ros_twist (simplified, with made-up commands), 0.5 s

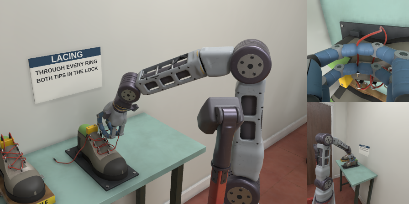R 738 286 116, 50 15 -85, -85 -9 -51, 0, tips 18 -6 130, 18 5 130, -18 7 130, -18 -8 130. Base. Camera -189 696 697, 76 -51 -41, -55 -84 2

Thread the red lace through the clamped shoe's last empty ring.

twist: {linear: {x: 0.007, y: 0.007, z: -0.010}, angular: {x: 0.35, y: 0.03, z: 0.21}}
gripper: {position: 0.000}
thumb: {thumb_x: 0.000, thumb_y: 0.000, thumb_z: 0.000}
index: {index_x: 0.000, index_y: 0.000, index_z: 0.000}
middle: {middle_x: 0.000, middle_y: -0.002, middle_z: 0.000}
ring: {ring_x: 0.000, ring_y: 0.000, ring_z: 0.000}
cmd_vel: {linear: {x: 0.000, y: 0.000}, angular: {z: 0.000}}
